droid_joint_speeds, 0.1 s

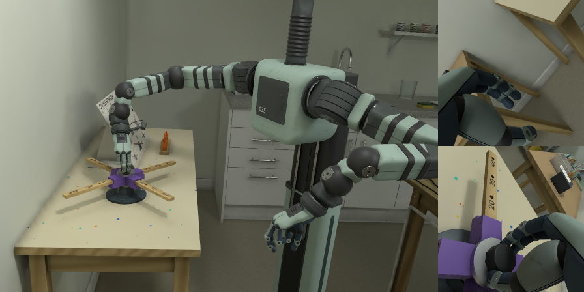R joints 75 62 95 80 60 -26 -145, 482 -309 105, 0 1 -100, 25 97 1, 28, tips 12 18 104, 20 58 105, 5 58 104, -9 34 55. L joints 121 117 49 139 54 14 -102, 303 319 116, -1 1 -100, -88 48 2, 34, tips 12 -16 104, 20 -63 106, 5 -63 105, -8 -34 56. Torso joints 794. Base. Camera 877 920 620, -50 -81 -31, -86 51 7

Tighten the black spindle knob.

[-0.45, 0.54, 0.23, 1.05, -0.89, 1.27, 1.94, 0.88, 0.009, 0.017, -0.004, -0.002, -0.014, -0.004, -0.010, -0.005, -0.006, 0.000, 0.000, -0.013, 0.01, -0.02, -0.02, -0.02, -0.01, 0.00, 0.00, 0.56, 0.000, 0.000, 0.000, 0.000, 0.000, 0.000, 0.000, 0.000, 0.000, 0.000, 0.000, 0.000, 0.000, 0.000, 0.000, 0.00]
